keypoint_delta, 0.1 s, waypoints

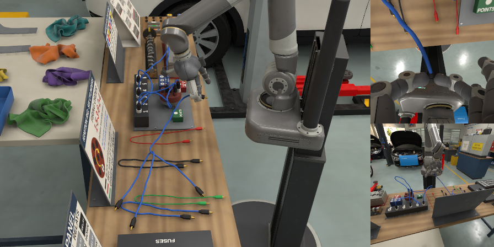R 84 926 1429, 36 93 1, 6 -4 100, 8, tips 0 -18 158, 30 94 176, 0 13 161, -30 95 177. Base. Camera 1171, 2 60 80, 100 -3 0

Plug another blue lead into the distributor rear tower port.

R502510600486504513484505496t500516490m500474482r500500500 B500500500
